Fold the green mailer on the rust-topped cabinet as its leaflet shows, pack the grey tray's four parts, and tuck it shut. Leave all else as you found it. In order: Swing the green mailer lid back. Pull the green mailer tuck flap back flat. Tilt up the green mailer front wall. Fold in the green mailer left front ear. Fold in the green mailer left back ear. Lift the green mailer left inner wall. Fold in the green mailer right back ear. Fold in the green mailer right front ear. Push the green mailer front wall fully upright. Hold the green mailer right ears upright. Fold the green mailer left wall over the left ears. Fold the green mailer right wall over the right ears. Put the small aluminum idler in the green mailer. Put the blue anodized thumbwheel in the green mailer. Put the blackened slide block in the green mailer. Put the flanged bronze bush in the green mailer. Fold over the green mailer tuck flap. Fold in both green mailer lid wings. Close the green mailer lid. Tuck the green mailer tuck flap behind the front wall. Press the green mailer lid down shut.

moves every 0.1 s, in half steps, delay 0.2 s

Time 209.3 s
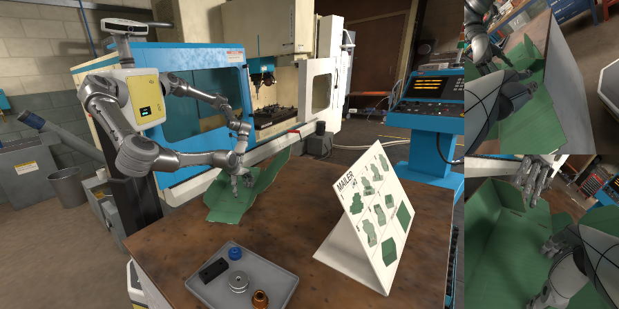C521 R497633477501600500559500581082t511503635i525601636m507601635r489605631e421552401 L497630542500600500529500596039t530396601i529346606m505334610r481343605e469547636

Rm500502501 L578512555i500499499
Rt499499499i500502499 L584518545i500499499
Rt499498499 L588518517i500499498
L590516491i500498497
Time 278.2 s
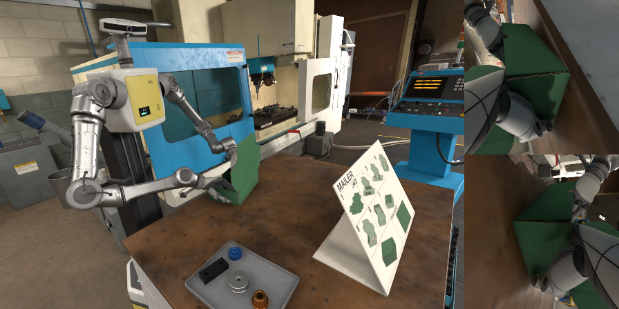C521 R483632456569565467544499590005t517540633i525561634m506561634r489562631e364587410 L508632505573562470540497592005t516462634i524442633m506441634r489441631e441588617

Rt501517494r500499500 Lt502479493
Rt501517494 Lt502479493
Rt501517494 Lt502479493
Rt501517494r500498499 Lt502479493
R500512498494498488500t501517494 L500512502494508496500t502478493
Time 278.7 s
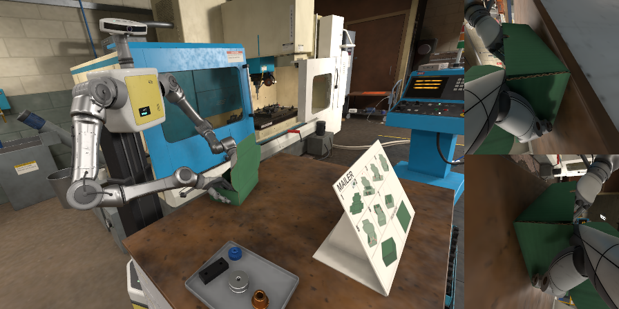C521 R483632456569564466544500590005t517540633i525560634m507561635r489562631e363588411 L508632505573562470540497592005t516463634i524442633m506441634r489441631e441588617

R500502500496498494500t501517494 L498504500496506498500t502478493
R504496500498496496500t501517494r500499500 L498498498498502498500t502479492
R512494494498494496500t501517494 L500496492498498498500t502479492
R518492488500492496500t501517494 L502494488498494498500t502480492
R522494484500488496500t501517494i498493497 L504494486496492498500t502480492
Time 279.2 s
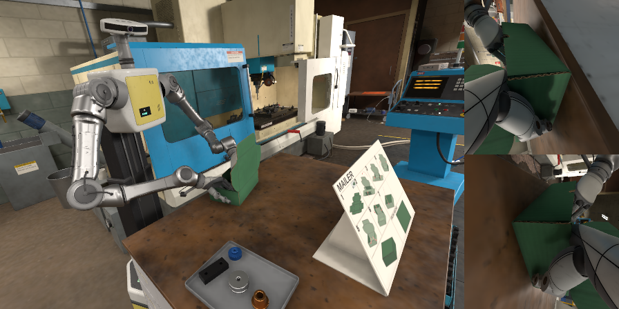C521 R484631455567566467544501590005t517540633i525561634m507561635r489561631e364587410 L508632505573563472539496592005t516462635i524441633m506441634r489441631e440589616

R522500484500488496500t502517493 L504498486496492500500t502480493
R520504488500490496500t502518493 L502504490498494500500t502480493
R512508494t502518494r500498499 L500508494498496500500t502480493
R506504500t501517494 Lt502480493
